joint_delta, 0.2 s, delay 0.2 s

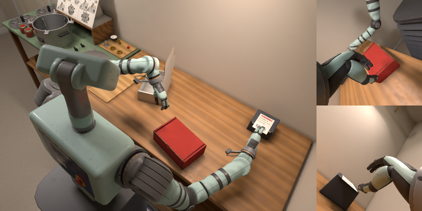R joints 20 13 25 76 113 -26 -91, 608 -411 126, 90 1 -45, 45 0 90, 48, tips 13 9 104, 18 69 105, 4 70 105. L joints 60 37 -46 101 119 -91 -9, 405 15 184, 0 -3 -100, 20 98 -2, 26, tips 13 -20 104, 18 -58 105, 3 -59 106. Torso joints 324. Base. Camera -189 -417 1005, 53 40 -75, 63 -78 4

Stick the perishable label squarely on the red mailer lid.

R500500500500500500501501t500500500i500500500m500500500 L501500500500499500502501t500500500i500500500m500500500 B501500500
